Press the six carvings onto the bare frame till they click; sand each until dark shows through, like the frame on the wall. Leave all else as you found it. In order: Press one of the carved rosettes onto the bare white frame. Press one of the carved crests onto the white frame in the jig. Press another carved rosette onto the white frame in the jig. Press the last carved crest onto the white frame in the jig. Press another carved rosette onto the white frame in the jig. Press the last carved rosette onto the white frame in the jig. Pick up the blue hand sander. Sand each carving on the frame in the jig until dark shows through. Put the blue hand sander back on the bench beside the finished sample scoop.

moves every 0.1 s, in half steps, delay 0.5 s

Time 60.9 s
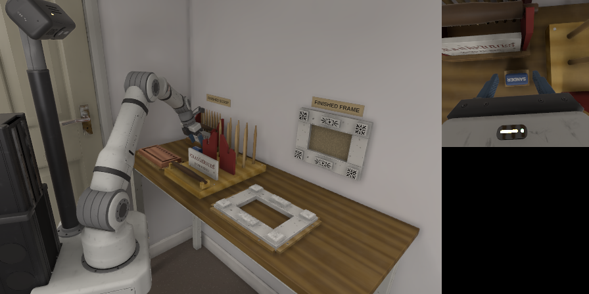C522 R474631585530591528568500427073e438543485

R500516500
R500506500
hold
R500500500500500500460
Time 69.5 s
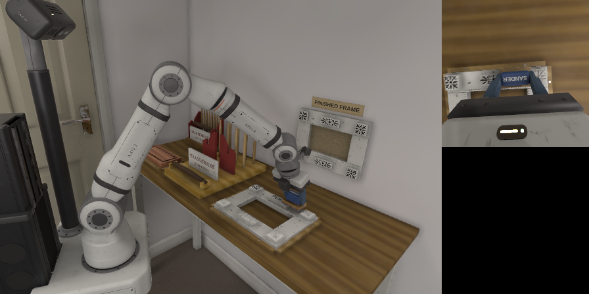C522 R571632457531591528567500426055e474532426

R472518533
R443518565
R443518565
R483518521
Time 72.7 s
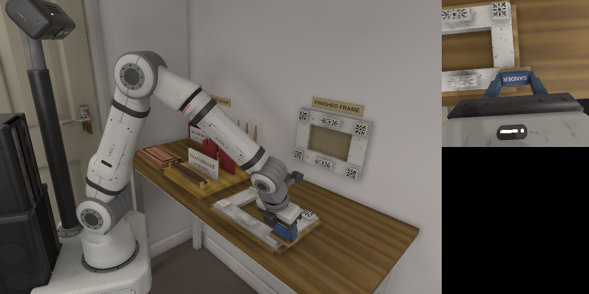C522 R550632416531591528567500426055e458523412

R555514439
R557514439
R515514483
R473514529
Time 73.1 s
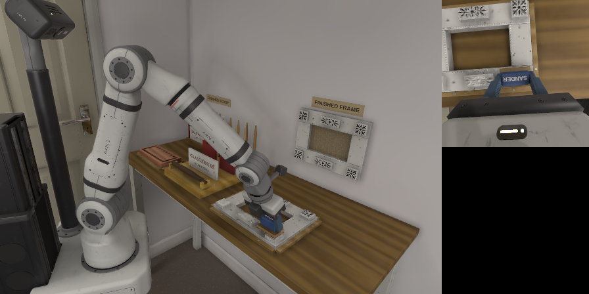C522 R542632425532591527567498426055e452521416

R449512559
R445508563
R451498558
R451490556
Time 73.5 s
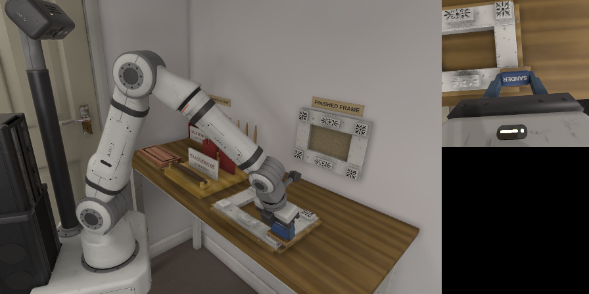C522 R550632416531591528567501426055e458524412

R454492552
R454504548
R454516550
R453516554
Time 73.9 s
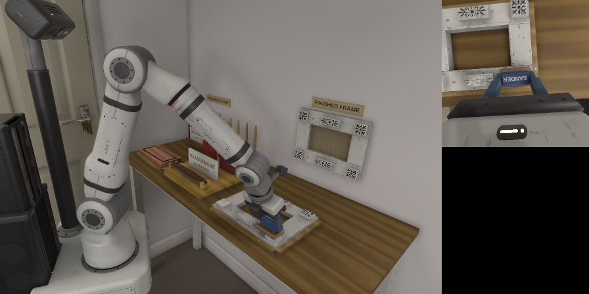C522 R540632427531591527567499426055e449520416

R443514565
R445514563
R483514519
R530514466
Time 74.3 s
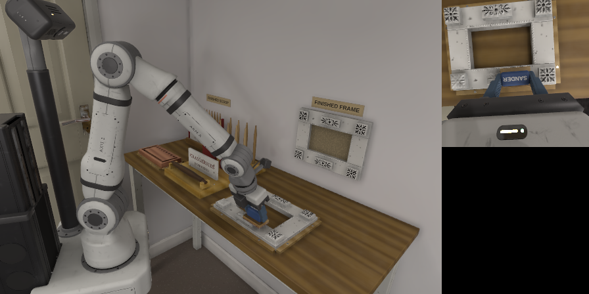C522 R531632438531591528567500426055e442519419

R563514431
R563514431
R519514481
R472514533
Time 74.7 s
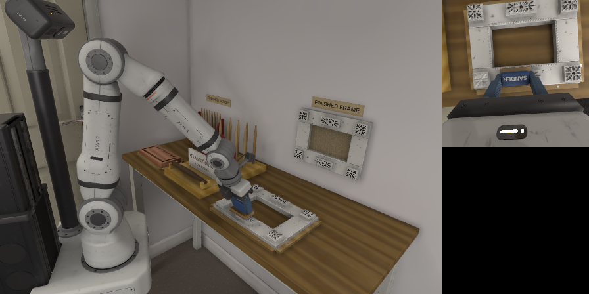C522 R522632447532591528567499426055e435517421

R445512563
R445508563
R451498556
R453490554
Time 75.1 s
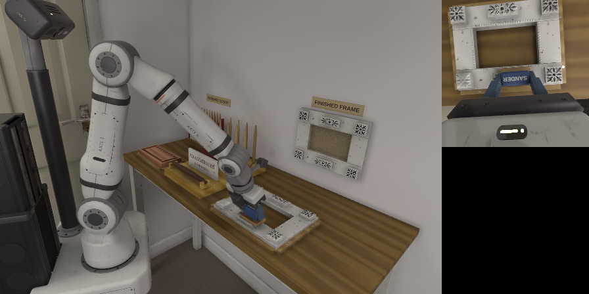C522 R532632437531591528567500426055e443519419

R454494550
R456506548
R456514552
R453514554
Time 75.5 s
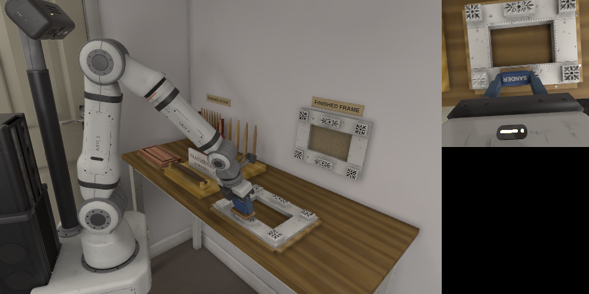C522 R521632449531591528567500426055e434517421

R447514559
R449514557
R485514517
R527514471
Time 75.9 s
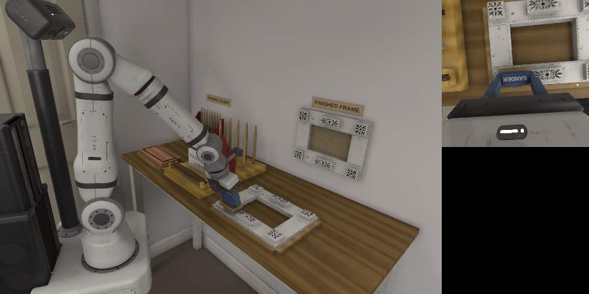C522 R512632459531591528567500426055e428517421

R553514441
R555514439
R517514483
R475514529
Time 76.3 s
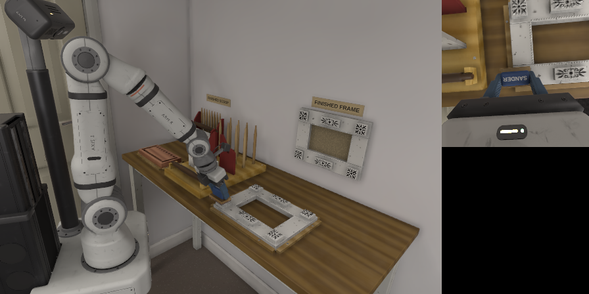C522 R504632468532591527567499426055e424517420

R451512556
R449508559
R468498536
R485484517
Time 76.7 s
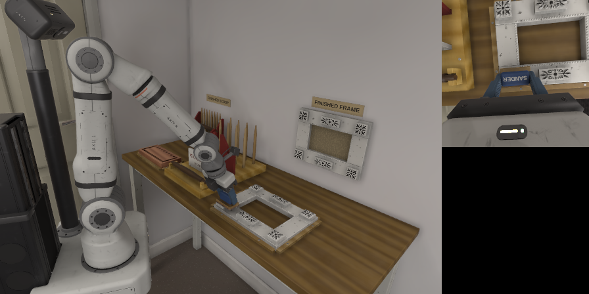C522 R512632459530591529567501426055e428517421

R498456504
R502434500
R502422500
R502422498
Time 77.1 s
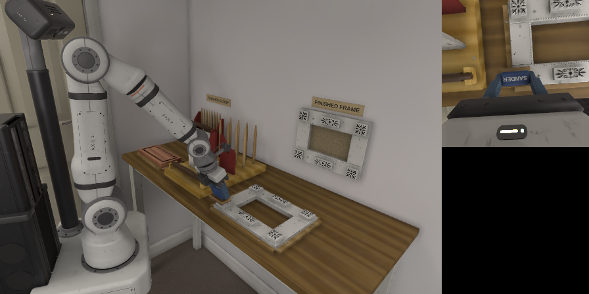C522 R503632468531591527567499426055e424517420

R500436498
R500458500
R500480502
hold
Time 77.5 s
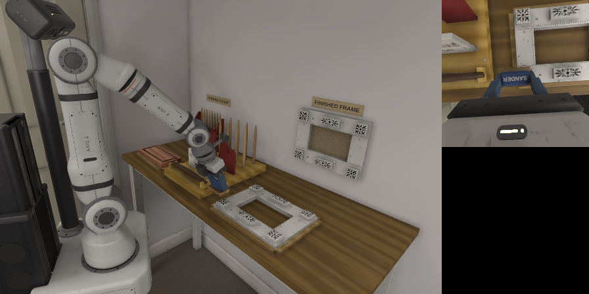C522 R503621469531591528567500426055e416517416

hold
hold
R497496512
R489492527
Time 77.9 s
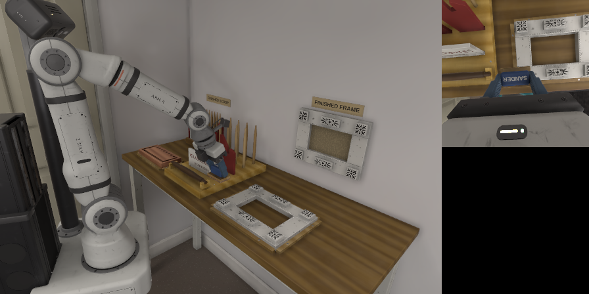C522 R503611469531591528567500426055e411517413

R476484551
R465478572
R458474590
R455476598
R451482602
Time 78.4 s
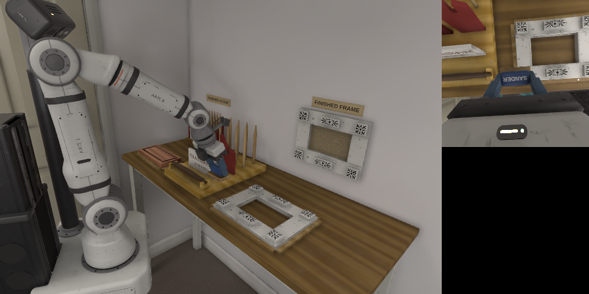C522 R503610470531591528567500426055e411517412

R447488603
R447494603
R445498603
R445500605
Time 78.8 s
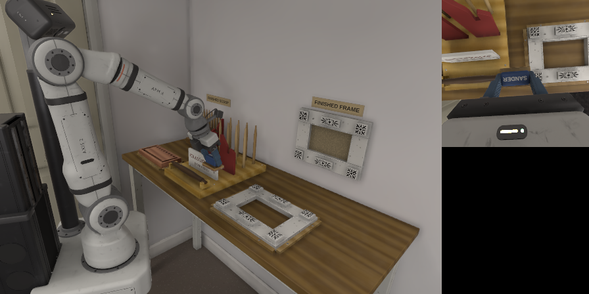C522 R495606486531591527567500426055e414517411

R445500605
R445500603
R445500603
R447502603
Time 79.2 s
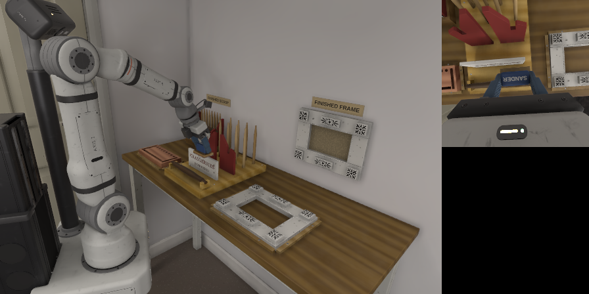C522 R484604506531591528567500426055e421517417

R453506600
R465516598
R481530595
R502550590
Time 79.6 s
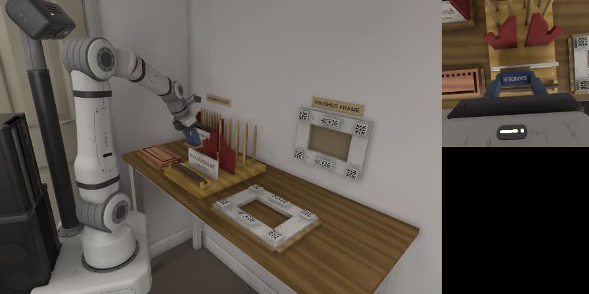C522 R473604527531591528567500426055e426517431

R518564587
R526572585
R528574585
R530574583
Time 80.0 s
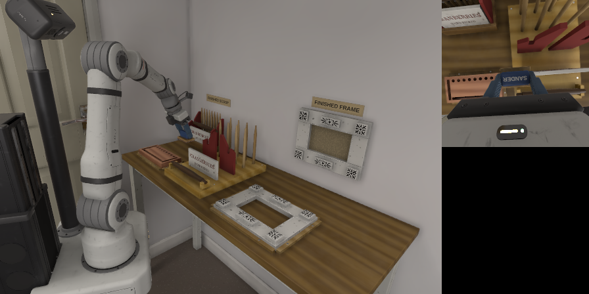C522 R464606548531591528567500426055e428521448

R530572579
R525568569
R519560553
R512546531
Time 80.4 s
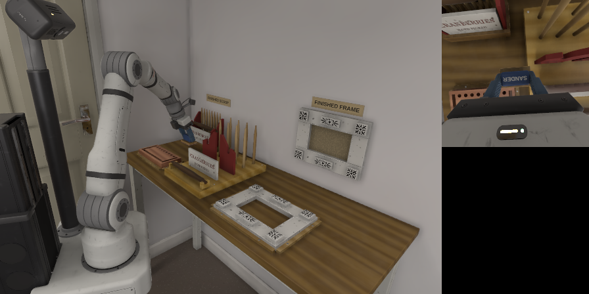C522 R466619566530591528567500426055e433530468

R507532514
R502520504
hold
R500504500
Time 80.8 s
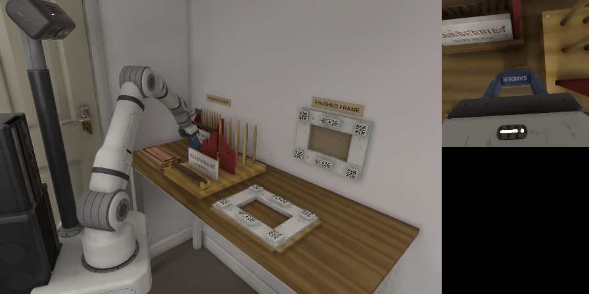C522 R472634581530591528567500426055e437542484

hold
hold
hold
R500498500500500500520
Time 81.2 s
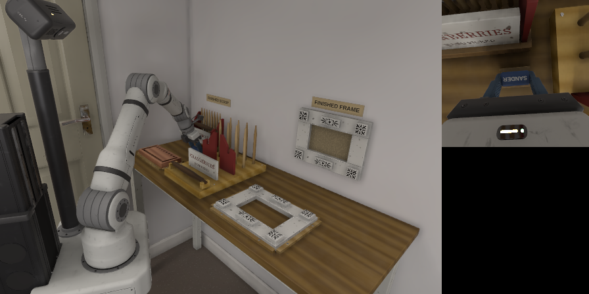C522 R473640585530591528567501426055e438545487

hold
hold
hold
hold
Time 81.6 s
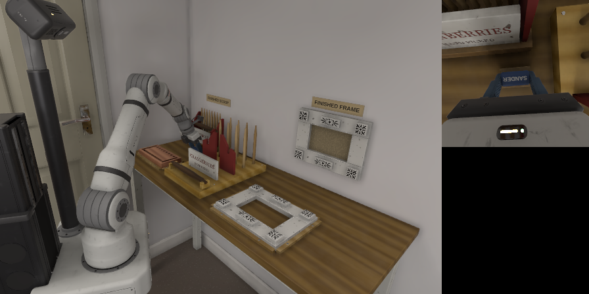C522 R473640585530591528567501426055e438545487

hold
hold
R500492498
R500484498
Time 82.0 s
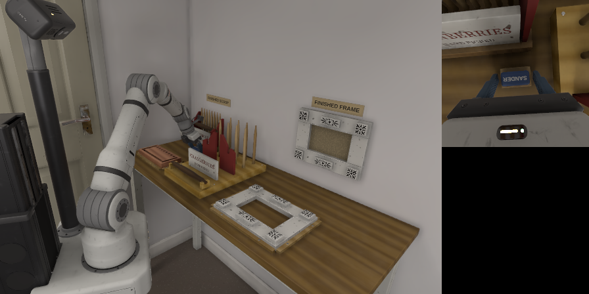C522 R473640585530591528567501426075e438545487

R498468498
R498452498
R494432494
R490418490
R483406487
R479402483
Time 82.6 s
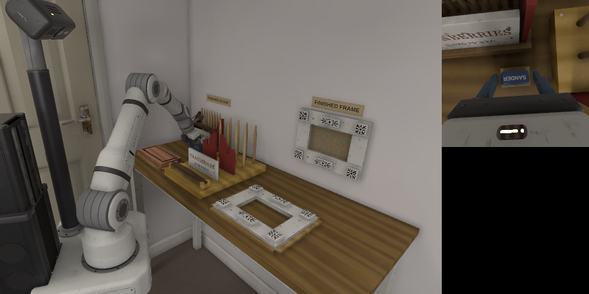C522 R473637584530591528567500426075e437544485

R481406481
R483418483
R487440489
R492460494
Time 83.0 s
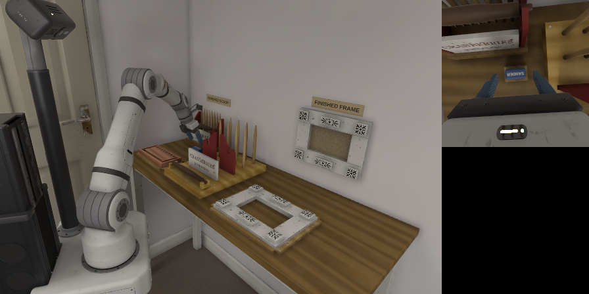C522 R471621583530591528567501426075e435538479

R496482498
hold
R500500500
hold
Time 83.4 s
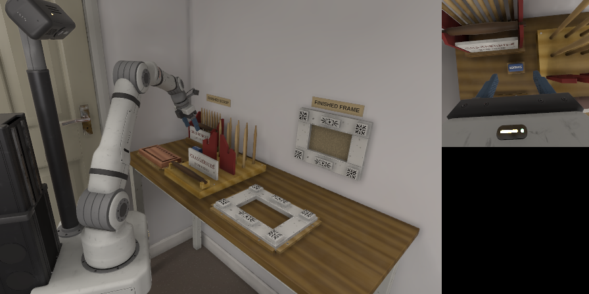C522 R467604579530591528567501426075e433533473

hold
hold
hold
hold
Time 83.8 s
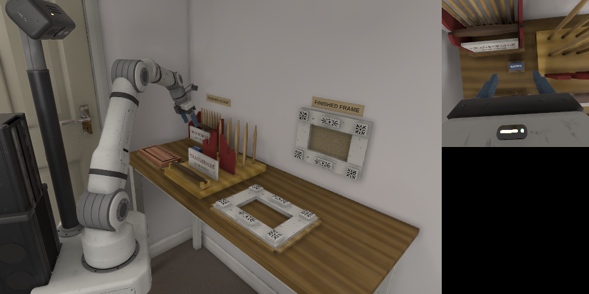C522 R467602579530591528567501426075e433533472

hold
hold
hold
hold
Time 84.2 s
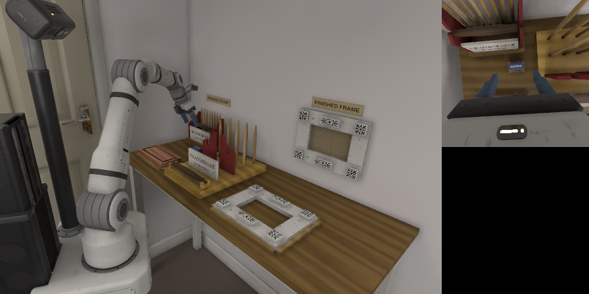C522 R467602579530591528567501426075e433533472

hold
hold
hold
hold
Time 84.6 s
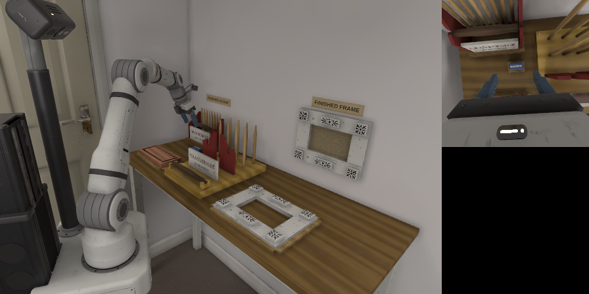C522 R467602579530591528567501426075e433533472

done
